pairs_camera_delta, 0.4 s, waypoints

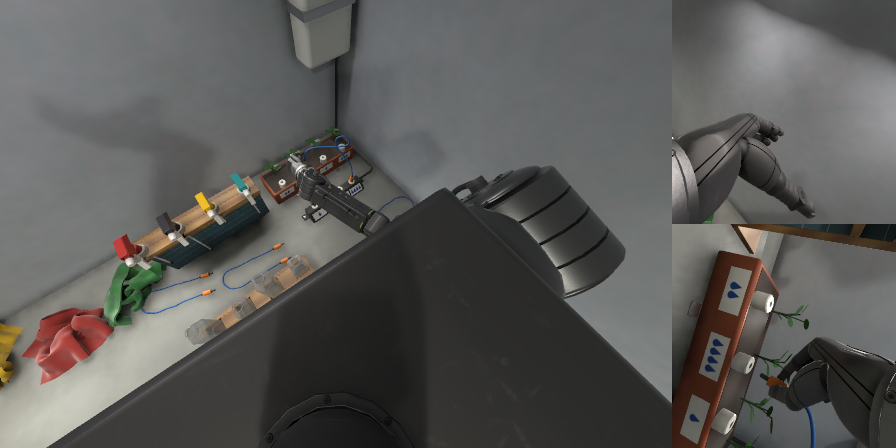R -115 -219 797, 26 -54 80, -95 -27 13, 1, tips 15 29 104, 13 48 105, 5 38 53, -9 36 47, -18 35 43. L -446 -62 107, 3 -74 67, 100 5 1, 81, tips 13 10 103, 18 -89 104, 3 -89 105, -11 -90 102, -24 -88 86. Base. Head -34 66. Camera 783, 0 -41 -91

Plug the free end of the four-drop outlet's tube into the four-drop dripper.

R: position x=-11 y=-1 z=+14 rotation rx=+0.4 ry=-0.3 rz=-0.6 grip=-1 thumb thumb_x=+3 thumb_y=+34 thumb_z=-19 index index_x=+7 index_y=-34 index_z=-22 middle middle_x=+0 middle_y=+0 middle_z=+0 ring ring_x=+1 ring_y=-1 ring_z=+1 little little_x=+1 little_y=-1 little_z=+1 | L: position x=+2 y=-1 z=+0 rotation rx=+0.0 ry=-0.1 rz=+0.1 | base forward=+0 left=+0 turn_left=+0.0
